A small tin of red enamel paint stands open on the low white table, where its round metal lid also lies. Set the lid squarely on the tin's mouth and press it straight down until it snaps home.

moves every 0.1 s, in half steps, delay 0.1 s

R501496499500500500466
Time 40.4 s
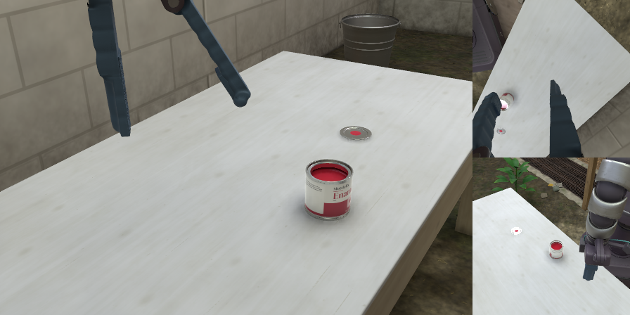C527 R466555385499600500401499483116e510438375

R507500505
R513502515500502500500
R527508533501504501500
R538512552501506501500
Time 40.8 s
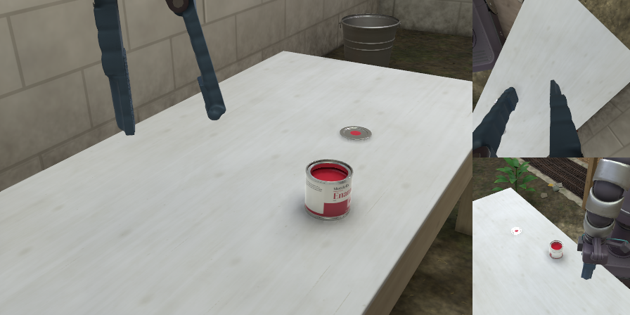C527 R467556388499600500401499484082e511438376

R547516568501506501500
R554520578503506500500
R559522581504504502500
R556520584505504503500
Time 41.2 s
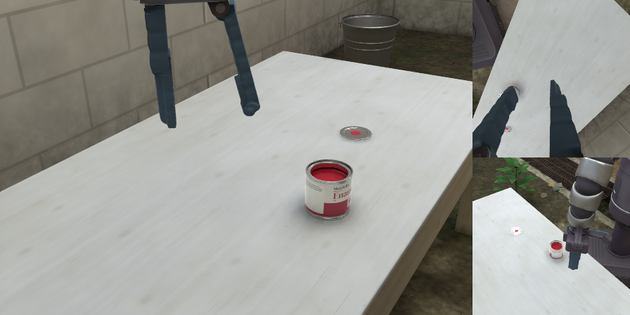C527 R478561403498600501401499488082e515438386

R561520583506504500500
R556522584506502500500
R554522581505502503500
R556522581505502503500
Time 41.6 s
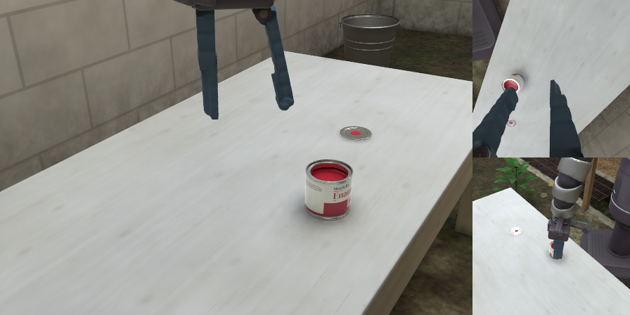C527 R490567422497600503401497490082e522439399

R556522581
R556524581506500500500
R556526581507500502500
R556528581507500502500
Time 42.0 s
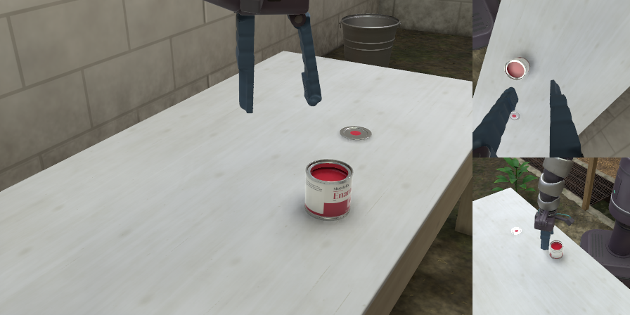C527 R503573440495600506401496491082e531443413

R554528581507502502500
R555530582507502502500
R555530579507500502500
R555530579507500502500
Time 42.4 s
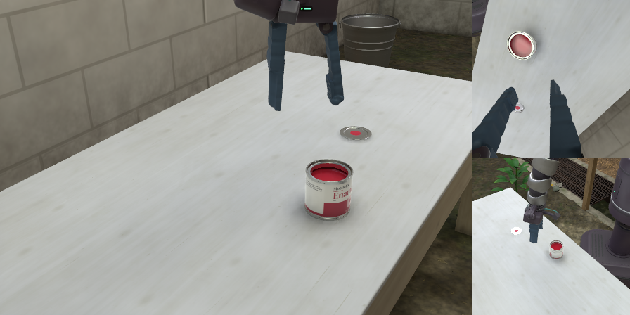C527 R516580460493599510401494491082e543451430

R552530579
R552534579505502503500
R552536579507502502500
R551536581507502502500
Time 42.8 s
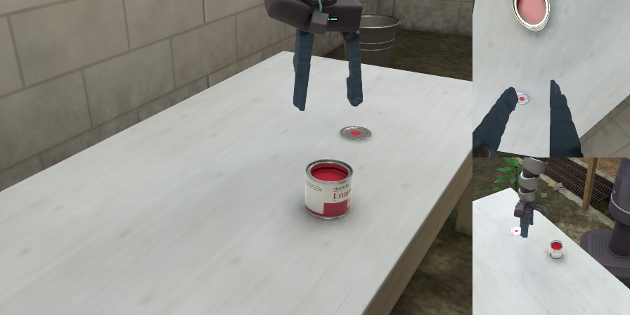C527 R528588478492599512401493491082e553460441

R552540579
R550542576504504502500
R548542572504506502500
R544544568504506502500
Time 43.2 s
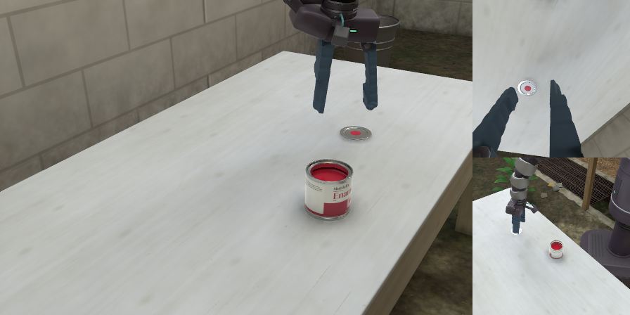C527 R540598495492599513400492494082e562472451

R534536556504506502500
R524528535504506502500
R510514520
R504506507
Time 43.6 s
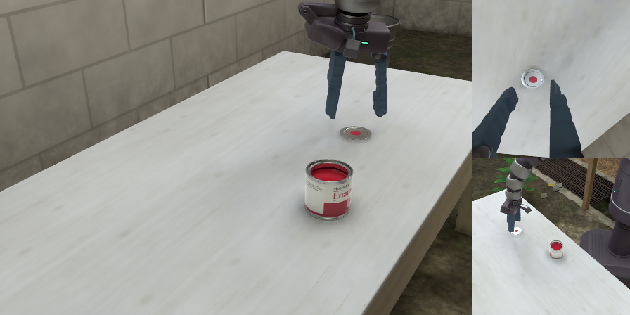C527 R546604504491598515400492497082e567482455

hold
hold
hold
hold
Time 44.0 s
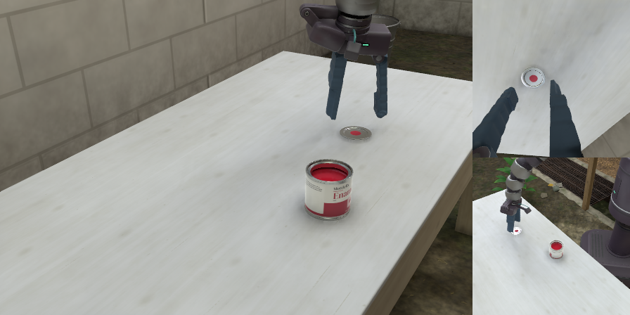C527 R546605504491598516400492497082e567482455

hold
hold
R497496497
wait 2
R501498499
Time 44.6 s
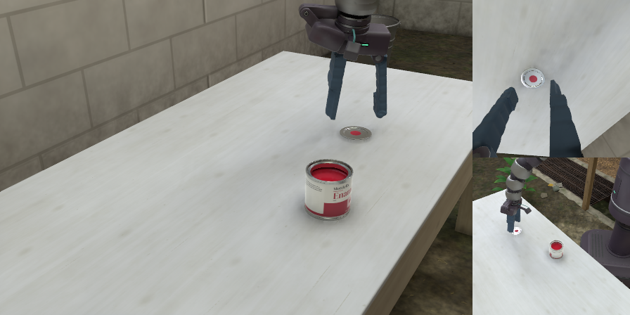C527 R546604504491598516400492497082e567482455

hold
R504504499
R507512499
R506526497
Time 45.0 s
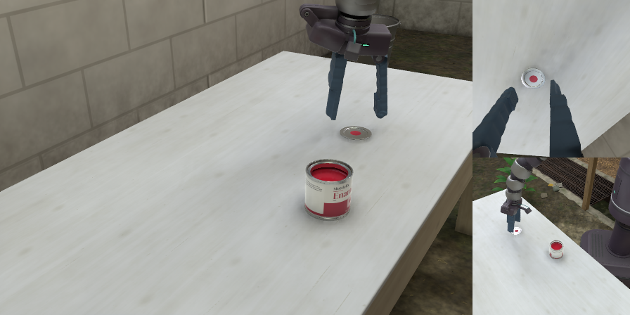C527 R546605504491598516400492497082e568483455

R503534497
R501528499
R500518500
R500512500
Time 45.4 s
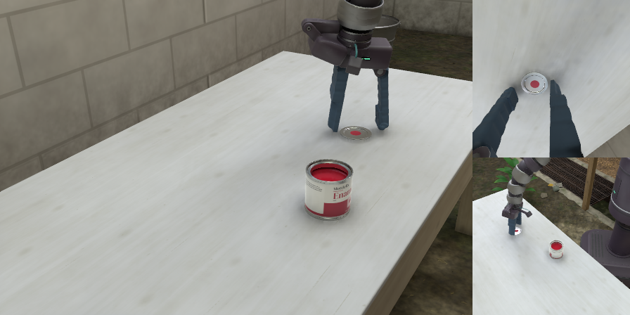C527 R547612503491598515400492497082e568489455

R500510500
R500506500500502500480
hold
hold
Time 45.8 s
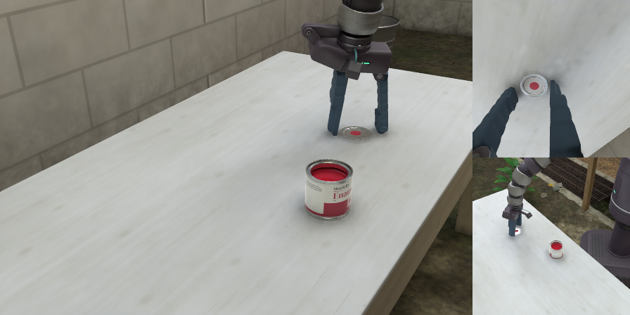C527 R547613503492599515400492498079e568491455

hold
hold
R496506498
R496506498503498503493
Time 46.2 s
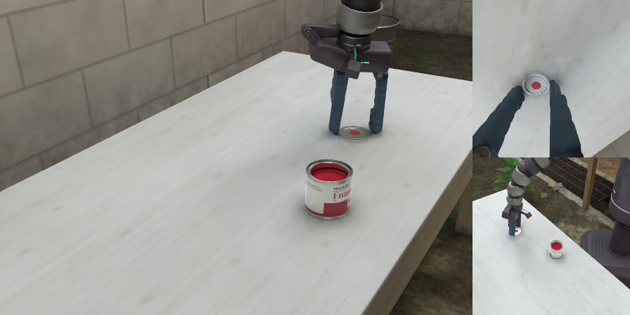C527 R548613504493599515400493498067e568491455

R496506498503498503504
hold
R496506498500500503500
hold
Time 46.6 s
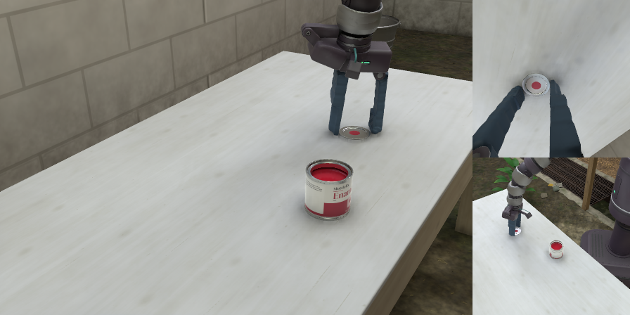C527 R548613504493599515400493498066e568491455

hold
hold
hold
hold
R496496498
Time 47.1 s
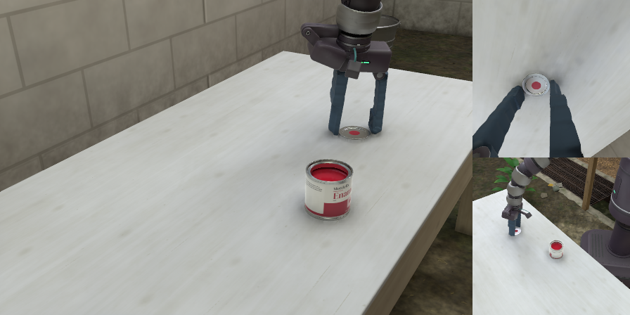C527 R548613504493599515400493498066e568491455

R495486497501500501500
R497470494
R496456487500498500500
R488440465499494499500
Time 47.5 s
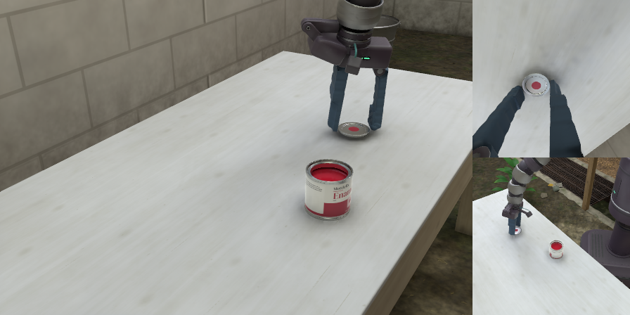C527 R547609503492598516400492498066e568487455

R480430442499492499500
R474432424497490497500
R471438413497488497500
R468444408496486498500
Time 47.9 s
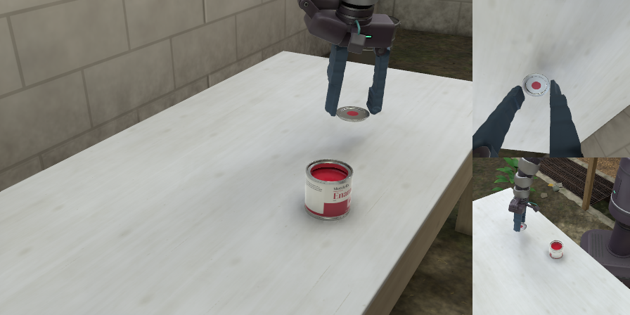C527 R542594487491598516401492490066e563465448

R467450409497486500500
R467456403496484498500
R464458403497482500500
R464464400496482498500
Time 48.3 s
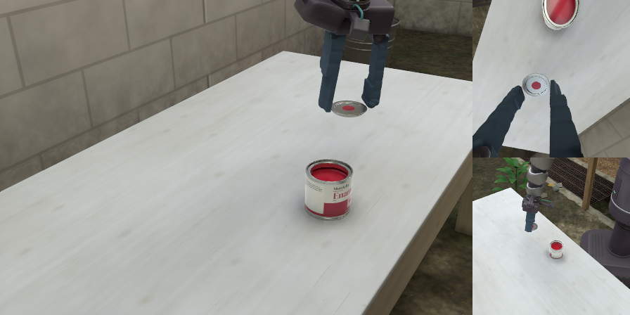C527 R535586469489598515402493480066e558454440

R463468399496482498500
R460474399499480499500
R463482399497480500500
R461490403497480500500
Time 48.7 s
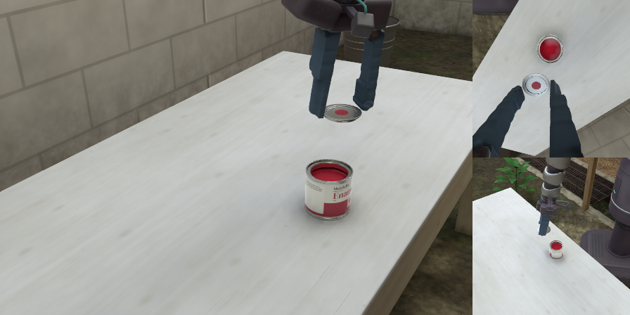C527 R527579445488598513406493465066e547444422

R467498412497482500500
R474504435499486501500
R484506461499490501500
R491502481
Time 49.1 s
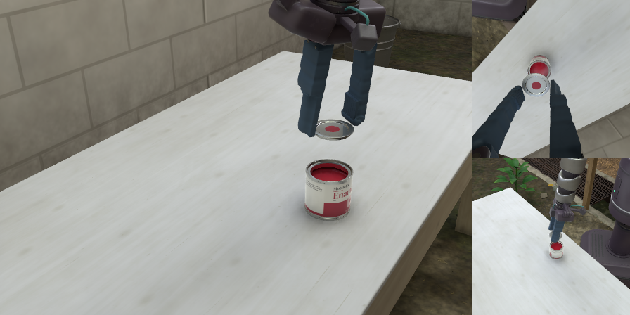C527 R522580431487598512411493456066e541444413

hold
R499498499499500501500
hold
hold
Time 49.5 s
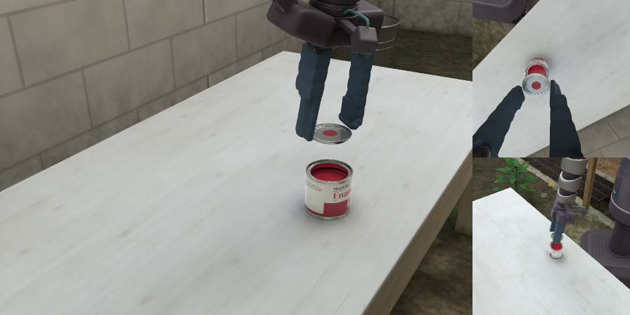C527 R521580430486598511411492455066e542444414

hold
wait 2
R501508499
R501520499
R501536499
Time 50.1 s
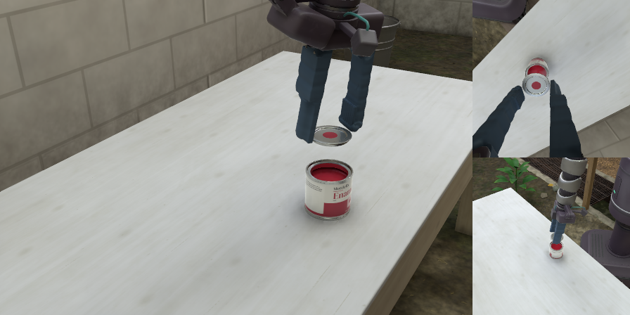C527 R521582430486598511411492455066e542445414

R501548499
R501546499
R500534500
R501520499
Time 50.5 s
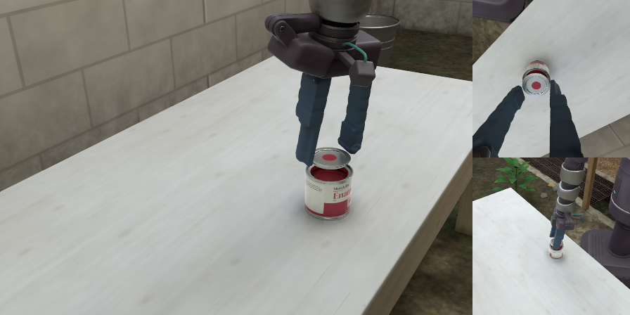C527 R522591430486598511411492455066e540454416

R503514497
R500510497
R500508497
hold
